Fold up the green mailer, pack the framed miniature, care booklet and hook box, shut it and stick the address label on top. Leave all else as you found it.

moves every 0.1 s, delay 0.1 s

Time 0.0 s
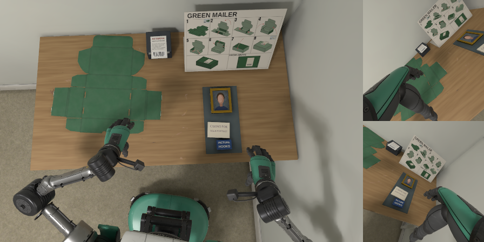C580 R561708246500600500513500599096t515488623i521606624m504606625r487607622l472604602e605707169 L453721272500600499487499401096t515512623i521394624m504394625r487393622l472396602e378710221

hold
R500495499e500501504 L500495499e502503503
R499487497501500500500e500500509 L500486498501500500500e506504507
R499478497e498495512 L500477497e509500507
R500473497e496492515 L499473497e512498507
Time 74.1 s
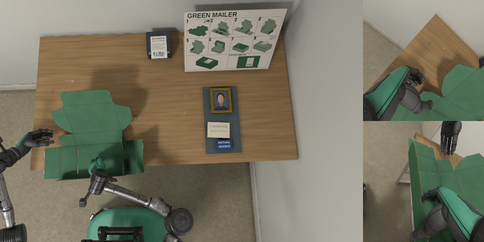C580 R417774239526596492422525557096t515490623i521595627m504610624r487605622l472602604e500736196 L356765278586546520546443432052t515487625i521420625m504420625r487419622l472417609e327765173

R502514500t500501500m499510500 L528506505499499501500
Rt500500501m499509500 L527503503499500500500
Rm499509500 L518497494501502497500
Rt500500501m499508500 L508492484504505493500
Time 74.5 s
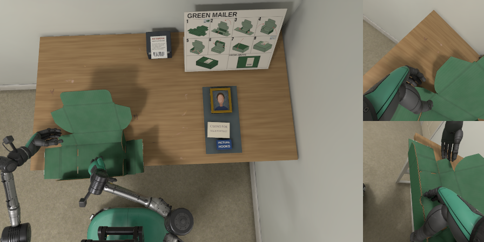C580 R417774239525596492422525557096t515489623i521604625m504609625r487605622l472602603e500736196 L366766278586547521547443433052t515487625i521420625m504420625r487419622l472417609e331766175

Rm499507500 L503491477505507489500
Rm499507500 L504491475505508487500
Rm499506500 L510491479504506489500
Rm500506500 L516492484501502493500
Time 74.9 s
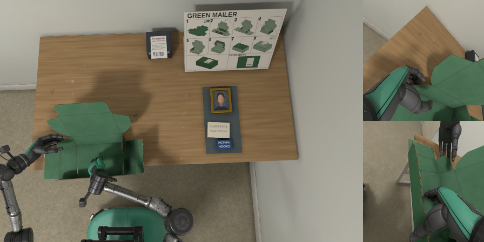C580 R417774239525596492422525557096t515488623i521604625m504608625r487605622l472602603e500736196 L370761269593533516533442426052t515487625i521420625m504420625r487418622l472417609e331771167

Rm500505500 L523493491498497497500
L529494496496493501500r500501500
Rm500505501 L532497503493489507500
Rm500504501 L532499510491485512500m500502500
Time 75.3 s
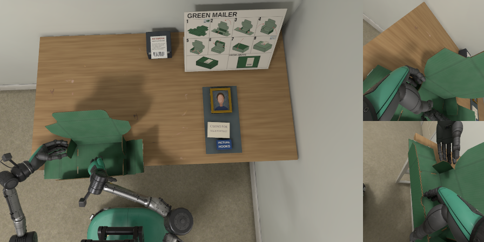C580 R417774239525596492422525557096t515489624i521604625m504607625r487605622l472602603e499736196 L378757264594529519533440427053t515487625i521420625m504418625r487419622l472417609e334774164

L529502514491484513500
Rm500503502 L525505516492484513500
L519507516492487512500
Rm500502502 L514507515493490511500
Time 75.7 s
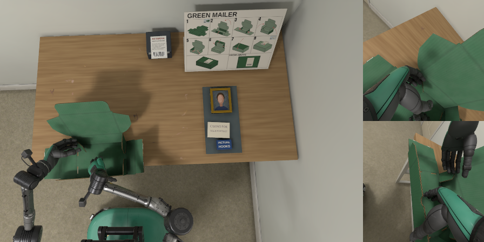C580 R417774239525596492422525557096t515489624i521604625m504608625r487605622l472602603e499736196 L390758268581547533558440444052t515487625i521420625m504421625r487419622l472417609e340770173

L512509514494492509500e509487520
Rm500501502 L512510513494492508500m500499500e504484520
L512510513494493508500e506484520
L510509513494494507500e507484519
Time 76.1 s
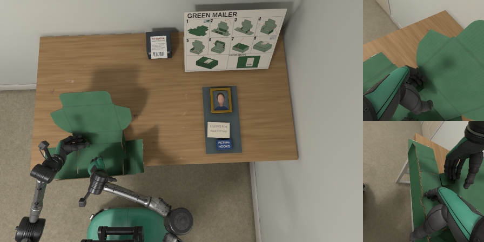C580 R417774239525596492422525557096t515489624i521604625m504607625r487605622l472602603e499736196 L395762274569561539572445458052t515487625i521420625m504421625r487419622l472417609e345765182

Rm500500502 L498502504498501498500e489492505
L482492492502510487500t500498500i500502500m500501500r500502500l500501500e470505485
Rm500499502 L470487485505515480500t500493500i500507500m500507500r500507500l500506500
L466488485505517479500t500498500i500501500m500501500r500506500l500506500
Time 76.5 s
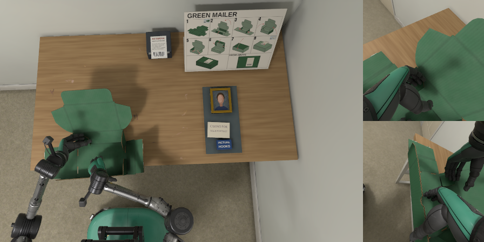C580 R417774240525597492422525557096t515489624i521604625m504607625r487605622l472602603e499736196 L394762274571561536571442459051t515487625i521420625m504420625r487420622l472417609e341762184

L462493491504517480500t501488499i500506500m500503500r500505500l500506500
Rm500499502 L459498496504517482500t502477495i499512498m500505499r500504500l500505500
Rm500498502 L461502496508516488500t503466489i499519496m500510497
L468504494513515495500t499504501i500499501m500500501r500501500l500501500
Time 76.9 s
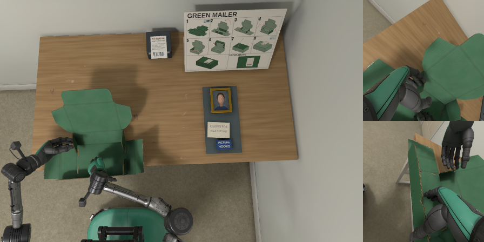C580 R417774239525597492422525557096t515489623i521604625m504607625r487605622l472602603e499736196 L380757269591536519540429442033t516474624i521428625m504425625r487426622l472424609e330766173

Rt499501500 L478505491519514503500t498514504i501495502m500501501r500502500l500502500
Rm500498502 L487505488525512510500
L491505486528511513500
Rm500497502 L492505485528511513500
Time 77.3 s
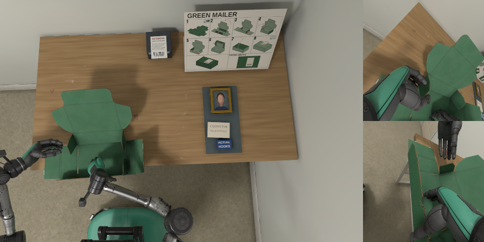C580 R416774240525597492422525557096t515490624i521604625m504606625r487605622l472602603e499736196 L370758264594534509526449418030t515475624i521430625m504429625r487429622l472427609e324769164

L491505486528511513500
L492506486528511513500
Rt500501499 L492506485529511513500
Rm501497502 L492506484529511513500
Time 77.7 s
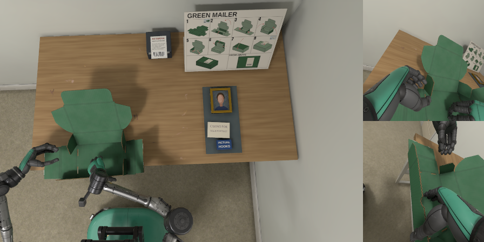C580 R416774240525596492422525557096t515490623i521604625m504606625r487605622l472602603e499736196 L366761257587547511517491402031t515476624i521430625m504430625r487430622l472428609e321772151

Rt500502500m501496502 L492506485528511513500
Rt500503501 L492506485528511513500
L492506485528511513500
L492506484528512513500
